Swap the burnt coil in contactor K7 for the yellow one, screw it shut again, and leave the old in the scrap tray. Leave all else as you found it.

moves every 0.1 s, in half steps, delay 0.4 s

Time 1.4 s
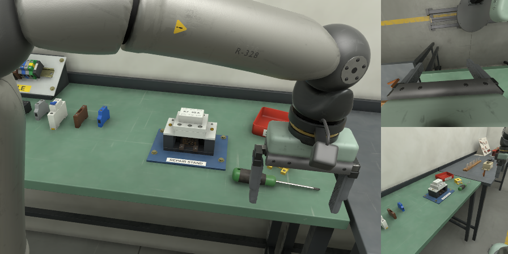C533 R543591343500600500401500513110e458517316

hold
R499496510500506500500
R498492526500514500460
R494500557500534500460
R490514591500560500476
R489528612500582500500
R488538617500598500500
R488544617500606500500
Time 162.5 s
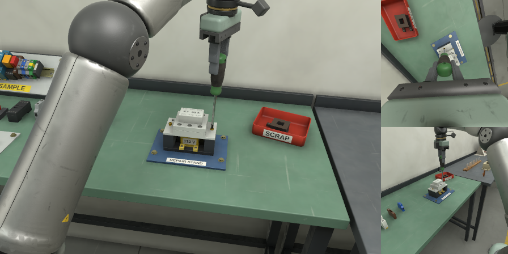C533 R518576433501600500432500427031e474534356

R500506506503620500500
R500506506503620500500
R500506506503620500500
R502506507503622500500
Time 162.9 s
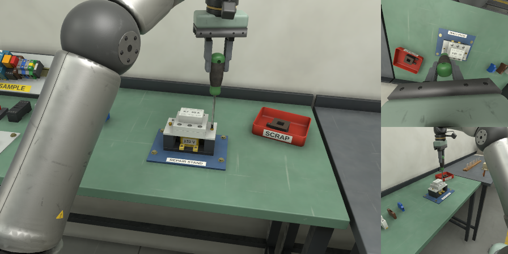C533 R518576433500600499400500507031e472535358

R503506506503622500500
R503506506501620499500
R502506504501620499500
R503506503501622499500
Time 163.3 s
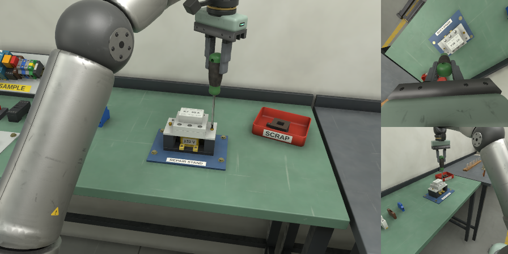C533 R518576434500600499443501582031e469535361

R503506503501608499500
R503498503501542499500
R500492503501470499500
R500490503501420499500
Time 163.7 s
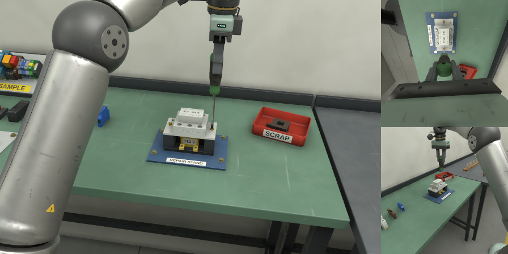C533 R518576434499600499529501596031e467536363

R499494501501394499500
R497498500500384500500
R496500499501382501500
R499500499500384500500
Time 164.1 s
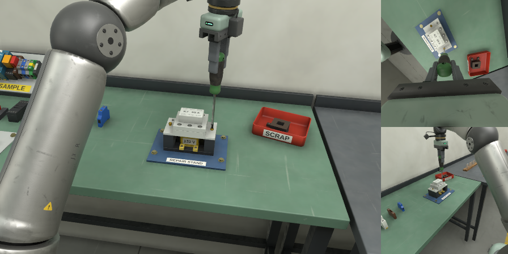C533 R518575435500600500540501592031e467536363

R500498497500382500500
R499498499500382500500
R500500497500382500500
R500500497500382500500
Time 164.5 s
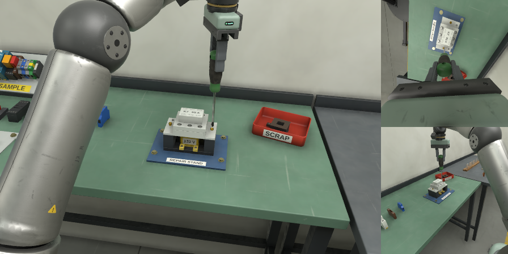C533 R518575435500600500456500590031e469535360

R501500499500382500500
R501500499500382500500
R501500499500382500500
R501500499500382500500
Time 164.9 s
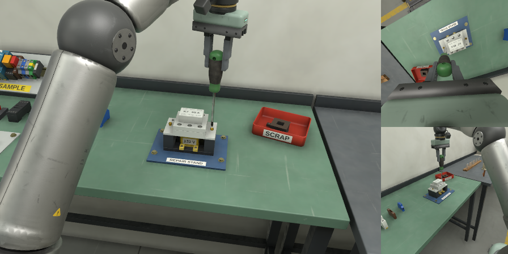C533 R517574434500600500402500521031e472535358

R501500499500382500500
R503500500500382500500
R503500500500382500500
R503500500500382500500
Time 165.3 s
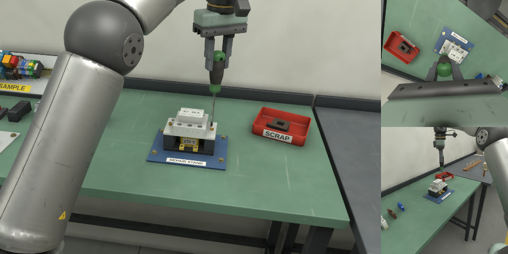C533 R518574434500600500422500437031e475535356

R501498501500382500500
R501498501500382500500
R501502501500390500500
R501508501501432501500
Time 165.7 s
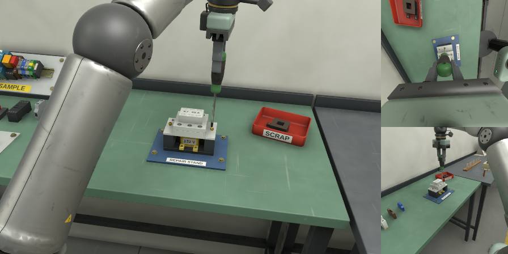C533 R518575434500600500501500400031e478535355

R500514500501476501500
R499510499500496500500
hold
hold
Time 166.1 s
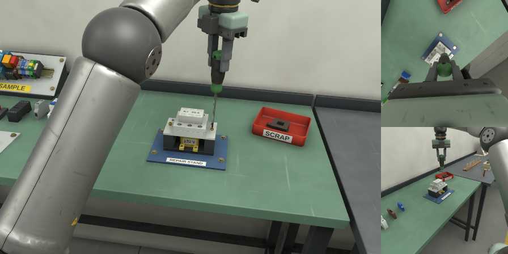C533 R519575434500600500574500432031e481536354

hold
R500506500500522500500
R500506500500546500500
R500506500500578500500
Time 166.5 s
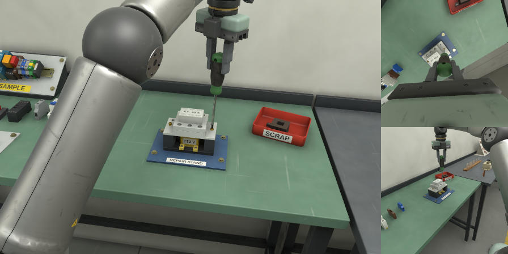C533 R519576434500600500577500436031e480536354

R500506500499606501500
R497506500500618500500
R497506500500620500500
R496506502501620501500
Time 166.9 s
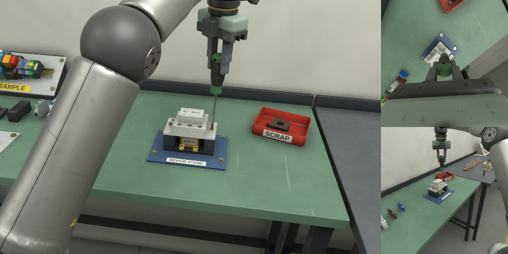C533 R519576434500600500552500415031e479535354

R497506503501620501500
R496506504501620501500
R496506504501620501500
R497506506501620501500
